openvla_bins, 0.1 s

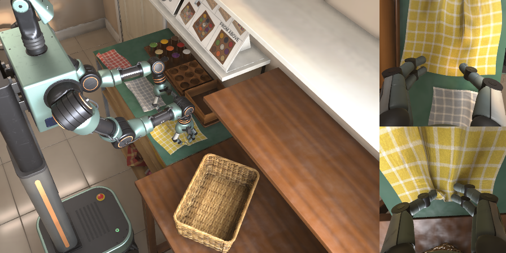R -25 68 1880, -1 65 76, 87 -38 33, 28, tips 0 -19 141, 12 29 145, -12 24 144. L -110 -91 1971, 20 82 54, -86 41 -30, 64, tips 0 41 145, 12 -40 146, -12 -40 147. Base. Camera 1484, 3 -65 -76

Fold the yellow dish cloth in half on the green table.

128 128 128 128 128 128 44 128 127 129 128 129 129 128 129 129 128 128 128 128 128 128 131 128 128 128 128 128 128 128 128 128 128 128 128
